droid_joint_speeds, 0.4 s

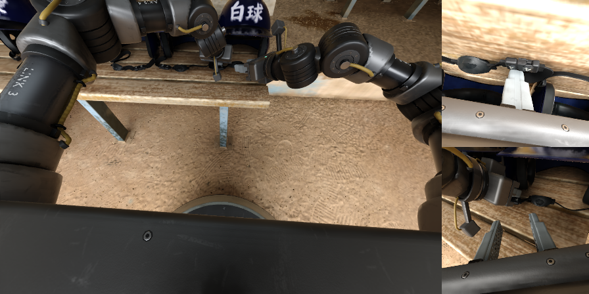R joints 83 32 -74 114 -47 -39 -69, 626 -40 85, 71 55 -44, 62 -79 0, 42. L joints 100 8 -102 72 -59 -24 -35, 748 50 22, 69 -8 -72, 12 99 0, 0. Torso joints 145. Head 4 59. Camera 117 4 395, 51 3 -86, 7 -100 0

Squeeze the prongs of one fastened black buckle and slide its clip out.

[0.00, 0.00, 0.00, 0.00, 0.00, 0.00, 0.00, 0.62, 0.00, 0.26, -0.01, 0.31, 0.35, 0.24, -0.60, 1.00, 0.000, 0.00, 0.00]
